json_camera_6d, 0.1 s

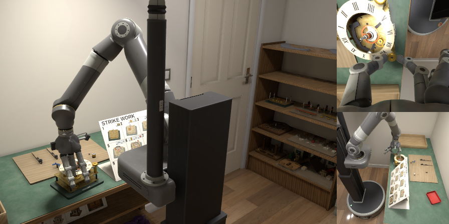R -424 255 1353, -3 94 35, 59 30 -75, 22, tips 0 -26 176, 30 121 160, 0 20 178, -30 122 160. Base. Camera 842, 3 -94 -35
{"arm": {"position": [-0.424, 0.255, 1.353], "rotation": [0.808, -0.186, 0.559, 0.589, 0.297, -0.752], "gripper": 0.022, "thumb": [0.000, -0.026, 0.176], "index": [0.030, 0.121, 0.160], "middle": [0.000, 0.020, 0.178], "ring": [-0.030, 0.122, 0.160]}, "base": [0.000, 0.000, 0.000]}

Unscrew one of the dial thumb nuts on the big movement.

{"arm": {"position": [-0.425, 0.255, 1.352], "rotation": [0.980, -0.046, 0.193, 0.196, 0.346, -0.917], "gripper": 0.031, "thumb": [0.000, -0.031, 0.176], "index": [0.030, 0.122, 0.161], "middle": [0.000, 0.025, 0.178], "ring": [-0.030, 0.123, 0.160]}, "base": [0.000, 0.000, 0.000]}
